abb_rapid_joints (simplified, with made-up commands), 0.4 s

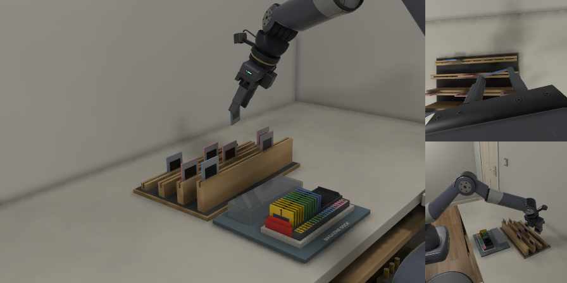R joints 14 60 49 22 51 -49, 747 -106 153, 43 19 -88, 41 -91 0, 49. Torso joints 540. Base. Camera -107 641 458, 75 -58 -33, -62 -78 -3
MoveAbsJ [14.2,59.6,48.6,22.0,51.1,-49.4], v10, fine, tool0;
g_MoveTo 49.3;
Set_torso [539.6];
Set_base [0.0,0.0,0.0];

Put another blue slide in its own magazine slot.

MoveAbsJ [16.2,50.2,62.5,29.1,55.2,-72.0], v200, fine, tool0;
g_MoveTo 44.3;
